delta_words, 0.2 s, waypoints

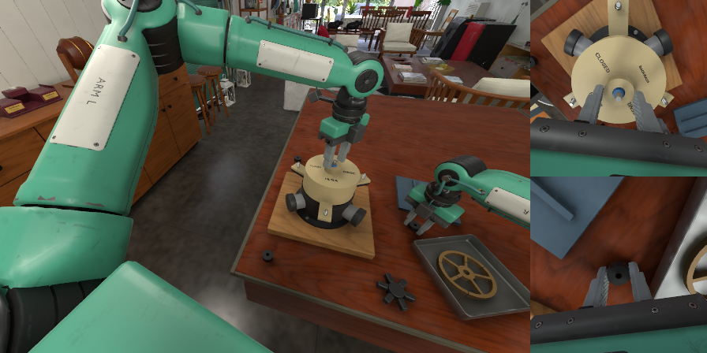R 441 518 360, -1 100 1, 50 1 -87, 29. L 180 329 431, 0 100 0, 84 0 54, 42. Base. Camera 557, 0 67 75, 100 0 0

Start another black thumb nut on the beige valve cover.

R up 17 tipaway 0 close 29 L left 1 up 22 away 7 ccw 1 B500500500
